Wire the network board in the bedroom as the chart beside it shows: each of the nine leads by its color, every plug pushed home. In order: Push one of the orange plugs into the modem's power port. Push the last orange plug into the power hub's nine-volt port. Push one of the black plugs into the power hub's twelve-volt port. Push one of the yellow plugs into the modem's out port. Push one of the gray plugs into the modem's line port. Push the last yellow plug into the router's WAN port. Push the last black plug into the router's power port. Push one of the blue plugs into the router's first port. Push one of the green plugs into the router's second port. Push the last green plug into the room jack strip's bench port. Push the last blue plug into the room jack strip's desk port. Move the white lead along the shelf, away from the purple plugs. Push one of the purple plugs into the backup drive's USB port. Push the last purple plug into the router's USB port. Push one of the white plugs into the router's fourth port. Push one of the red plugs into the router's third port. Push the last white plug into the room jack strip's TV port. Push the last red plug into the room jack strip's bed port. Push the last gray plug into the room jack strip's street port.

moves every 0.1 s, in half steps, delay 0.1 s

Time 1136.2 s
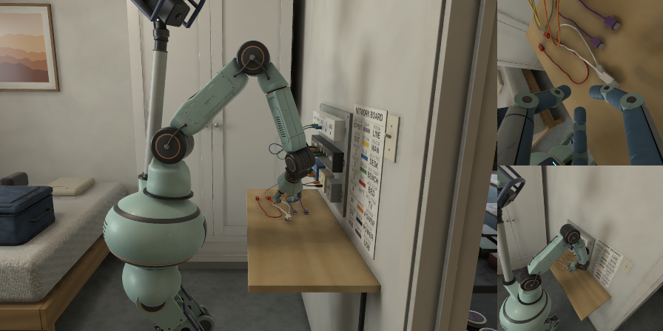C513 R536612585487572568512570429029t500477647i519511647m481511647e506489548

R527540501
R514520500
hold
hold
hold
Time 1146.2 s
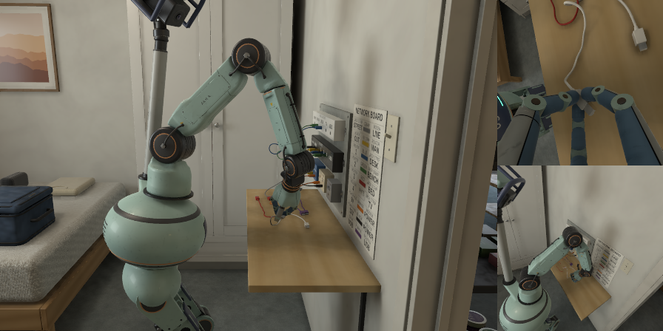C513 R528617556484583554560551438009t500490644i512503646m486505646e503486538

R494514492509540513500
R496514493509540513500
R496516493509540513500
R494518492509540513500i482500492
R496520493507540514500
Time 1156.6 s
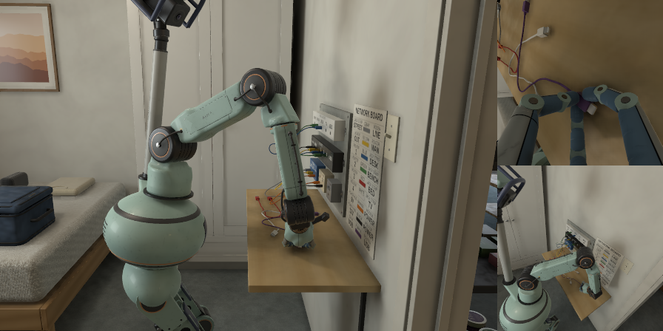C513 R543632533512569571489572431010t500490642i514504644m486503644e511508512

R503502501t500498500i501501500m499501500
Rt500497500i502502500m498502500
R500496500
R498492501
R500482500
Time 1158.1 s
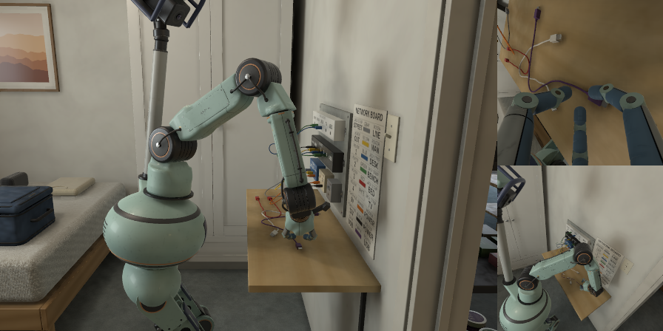C513 R543623533511569571490572431027t500479646i519511646m481511647e508501514

R488476508491456489500
R485474510489444488500
R485474510487440487500
R485480510486440490500
R485482510486438490500
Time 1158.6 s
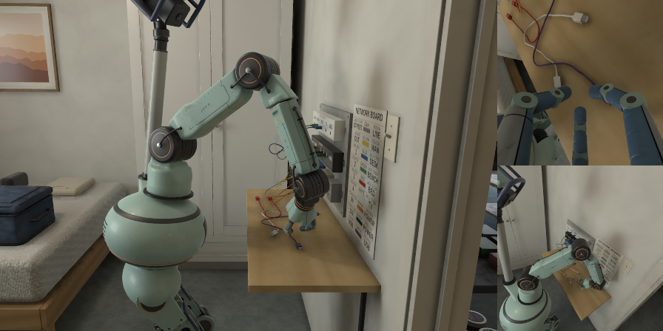C513 R539618535490576565525565428028t500478646i519511646m481511647e507496521

R485486510489438491500
R487490509489436491500
R487494509488436493500
R488494508488438493500
R490494507488438493500
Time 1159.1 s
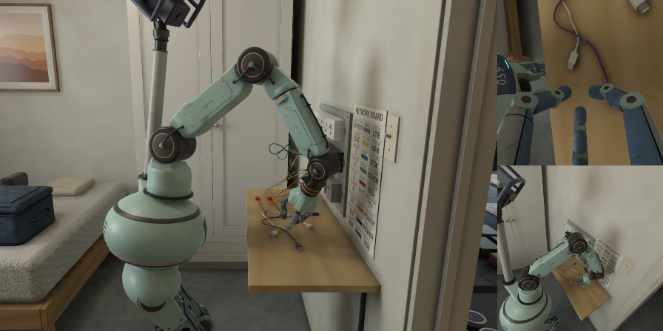C513 R534615537466584542568553450028t500478646i519511646m481511647e508493532

R490496507489436495500
R491496508491438497500
R493496507491438497500
R493496507491438497500
R494496506492438498500
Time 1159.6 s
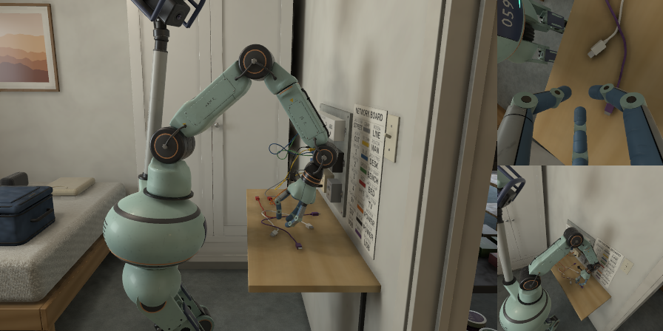C513 R531613537454588510588546493028t500478646i519511646m481511647e507490543

R494496506492438498500
R497498507490438499500
R497496507491436501500
R499496506492436503500
R499496506492436503500
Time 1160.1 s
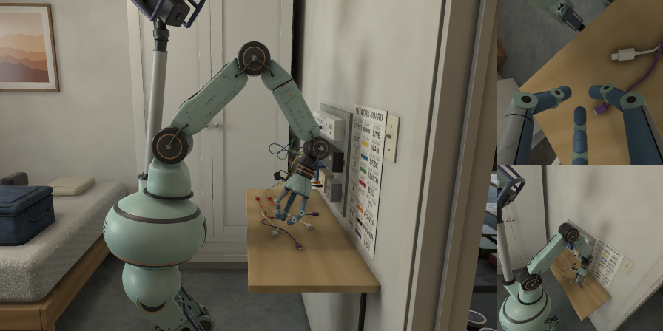C513 R530613538459588477579547541028t500478646i519511646m481511647e504486554

R500496507494438502500
R500496507494438502500
R502494506493436504500
R502494506493438504500
R502496506493438504500
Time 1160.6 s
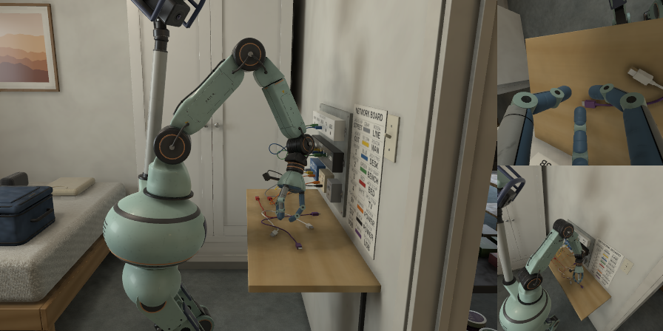C513 R531611538479586453542551575028t500478646i519511646m481511647e499483562

R502496506494444506500
R502496506496454505500
R501498504498466504500
R499498503498482501500
hold
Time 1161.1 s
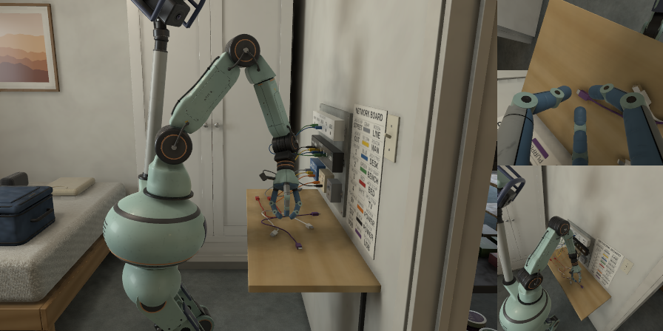C513 R532610540499583444501556583028t500478646i519511646m481511647e495480565

hold
hold
Rt500497501i502502501m497502501
Rt500483506i515509505m485509505
Rt500464506i533520505m466519505
Rt500452501i544526500m456525500
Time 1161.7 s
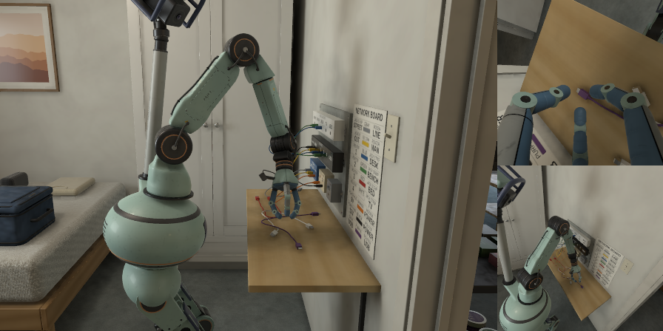C513 R532610540501583444499556583037t500473648i523513648m477513648e494480565

Rt500459495i538522495m462522495
Rt500474494
hold
Ri504502499
hold
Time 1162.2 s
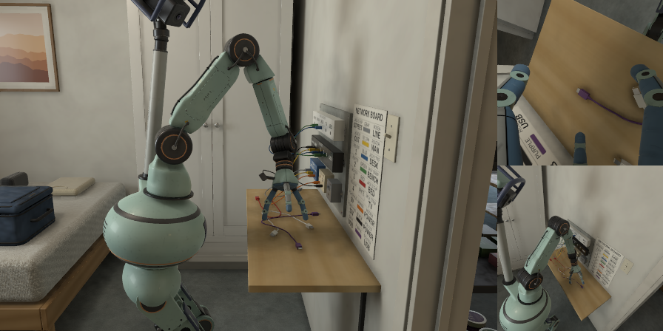C513 R532610540501583444499556583142t500420647i569540647m430540647e494480565

Rt500499500
Rt500499499i501500499m499500499
Rt500511504i492496503m507496503
Rt500511504
Rt500510504i492496503m508496503
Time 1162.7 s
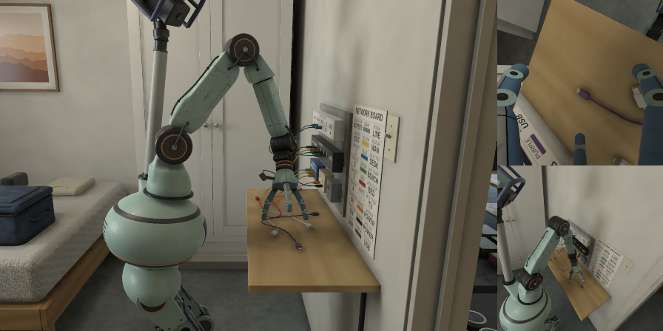C513 R532610540501583444499556583140t500423648i568539648m432539648e494480565

Rt500505501i492495502m508496502
Ri493495502m508496502
Ri492495502m508495502
Rt500503501i492496502m508495502
Rt500504501i492496502m508495502
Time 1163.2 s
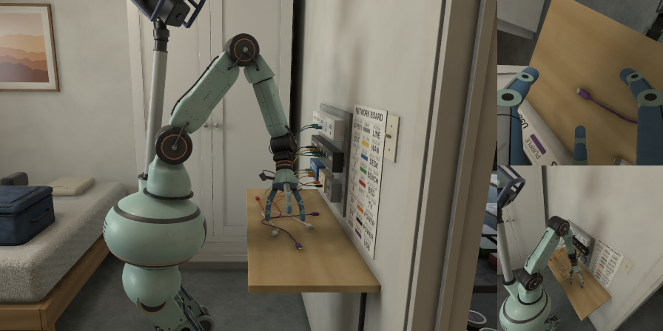C513 R532610540501583444499556583117t500431650i557533651m444533651e494480565

Ri492496501m508495501
Rt500502500i492495501m508495501
Rt500502500i492495501m508495501
Ri492495500m508496500
R504508499t500502495i513507494m487507494
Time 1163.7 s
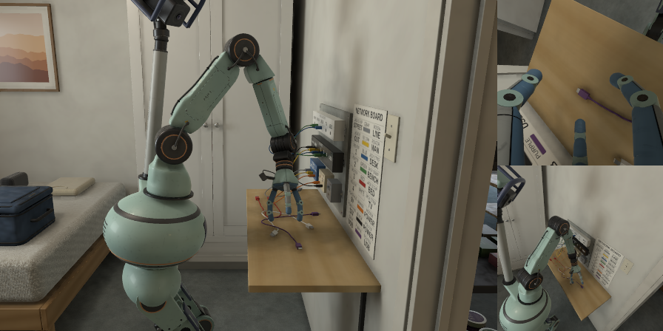C513 R532610540501583444499556583096t500436651i545526653m455526653e494480565

R514526500t500507495i513507493m487507493
R527546501t500509496i510506494m490506494
R540564500t500512498i498499497m502499497
R543568500501500502500t500512499i491495499m509495499
R534556501t500510500i490494500m511494500
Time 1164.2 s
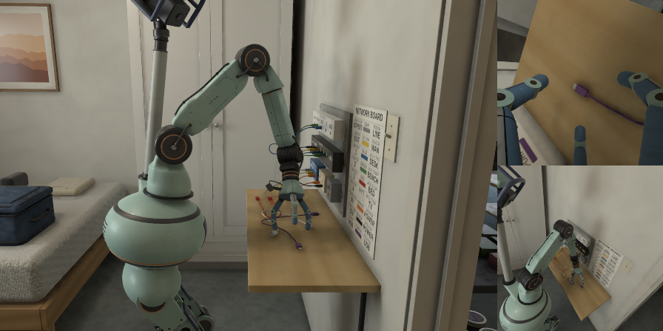C513 R539621540500583444499556583099t500448646i552530646m448530646e503487567

R520536501t500504500i489494500m511494500
R509516499501500497500i489494498m511494498
R502504499t500506495i489494494m511494493
Rt500511491i490494491m510494490
Rt500512489i489493489m511494489
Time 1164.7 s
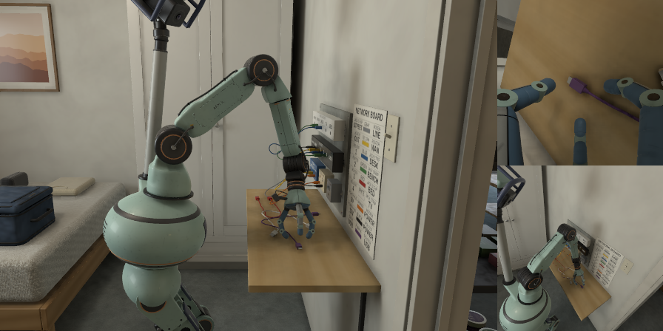C513 R543628540500583444499556583066t500458644i535520643m466520642e510495568

Rt500512491i490494492m510494493
Ri491495495m509494496
Ri492496498m508495498
Rt500502499m505497499
Rt500503499
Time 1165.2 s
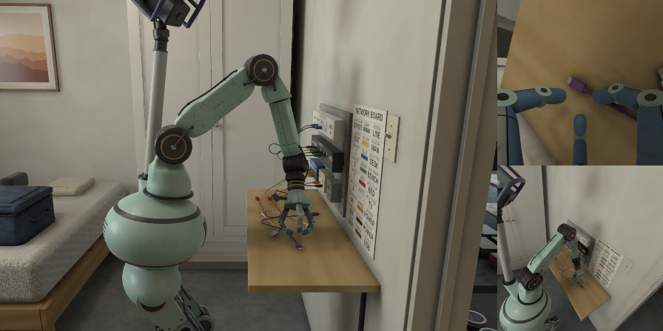C513 R543628540501583444499556583035t500472633i521512633m479512633e510495568

Rt500506500
Rt500500499i496498498m503498498
Rt500503500i500499500m501500500
Rt500502499i497498499m503498499
R499504496500492500500t500501500i500499500m501500500
R498510489498484501500t500501501i501501501m499501501
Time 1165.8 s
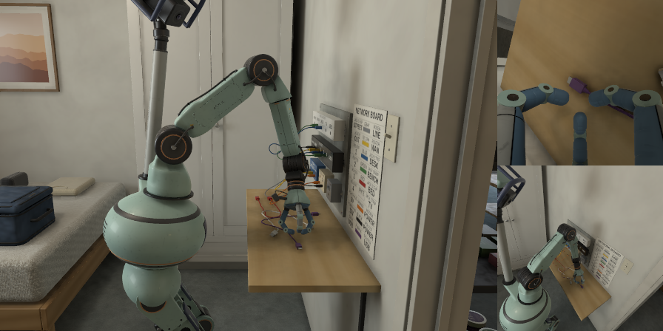C513 R543628540501583444499556583027t500477632i518510632m482510632e510495568

R496514483498482501500t500501501
R496520483499484498500
R497526485500490500500
R501528490500496500500
R503522493
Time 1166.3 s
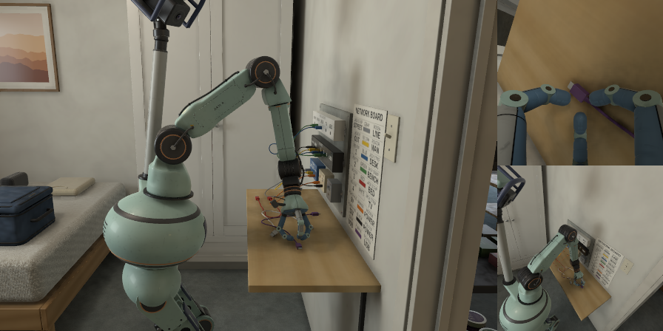C513 R542632536508583444488556582027t500478633i519511633m481511633e512497566

R501516497
hold
hold
hold
R501504497t500506499i496499500m504499500
R500506500
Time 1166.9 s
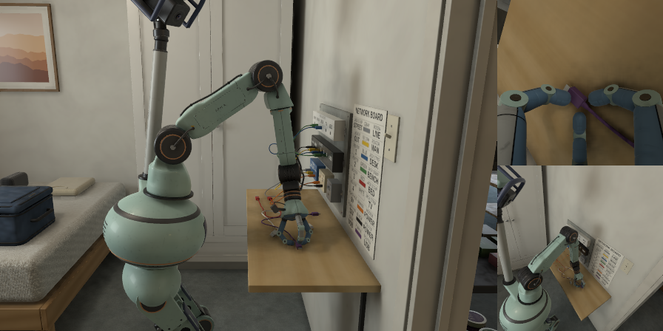C513 R542635535508583444488556582027t500478633i518510632m481510632e514499566

Rt500505500
R501508502t500504500i496499500m504499500
R501508502i496499500m504499500
R499508503t500499500i496500501m504500501
Ri495500501m505499501
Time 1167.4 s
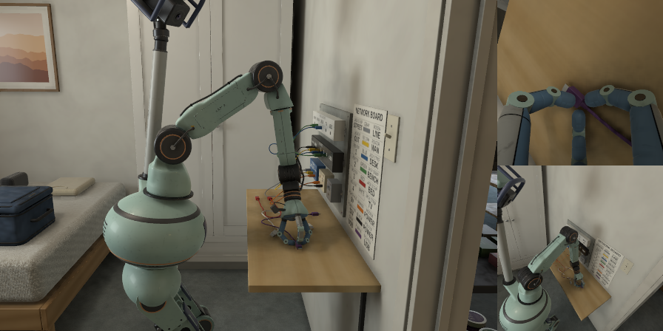C513 R542636536508583445488556582016t500485633i515506632m485506632e514500566

Ri495500500m505499500
R500508500i495500500m505500500
Ri499502500m505499500
R502502499t500504498i494500497m506500497
R502496499
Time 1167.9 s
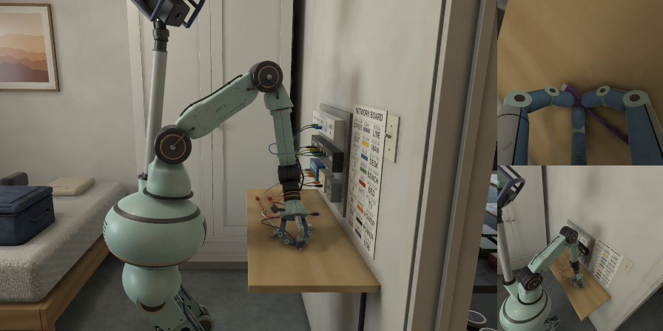C513 R542636536508583445488556582012t500483633i512504633m489504633e514500567

R499482498t500504498m505499496
R500466500t500503499i495498497m504498497
R500458500i495498497m505498497
R500458500t500503500i494498497
R500468500t500503499i493497496m507498496
